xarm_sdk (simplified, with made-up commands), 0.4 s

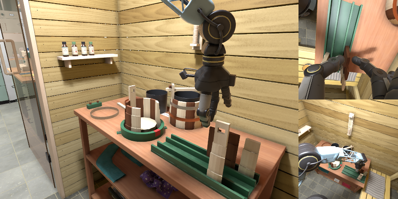R 357 -739 952, 9 -5 -99, 87 -47 11, 18, tips 0 -22 175, 30 124 157, 0 19 178, -30 120 161. Camera -203 -622 1191, 94 14 -31, 14 -99 0
arm.set_servo_cartesian([356.7, -738.5, 952.0, 173.9, -0.1, 61.6])
arm.set_gripper_position(99)
arm.move_thumb(0.0, -21.7, 175.3)
arm.move_index(30.3, 124.5, 156.9)
arm.move_middle(0.0, 19.4, 177.8)
arm.move_ring(-30.3, 119.9, 161.3)

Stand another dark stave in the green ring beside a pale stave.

arm.set_servo_cartesian([346.4, -758.7, 950.3, 173.9, -0.2, 51.1])
arm.set_gripper_position(100)
arm.move_thumb(0.0, -21.8, 175.3)
arm.move_index(30.3, 123.9, 157.5)
arm.move_middle(0.0, 18.8, 177.7)
arm.move_ring(-30.3, 122.8, 158.4)
